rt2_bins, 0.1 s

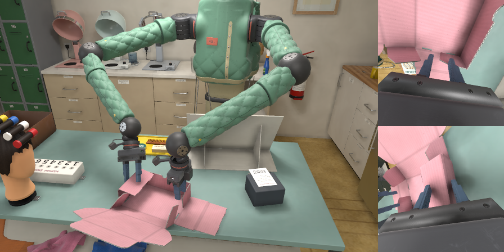R 890 -183 961, 53 24 -81, -10 -93 -35, 50. L 906 23 959, -1 1 -100, -99 11 1, 37. Base. Camera 1653 297 1638, -85 -27 -45, -30 95 0

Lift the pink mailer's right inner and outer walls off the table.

0 128 126 124 118 130 129 145 128 128 128 128 128 128 170 128 128 128
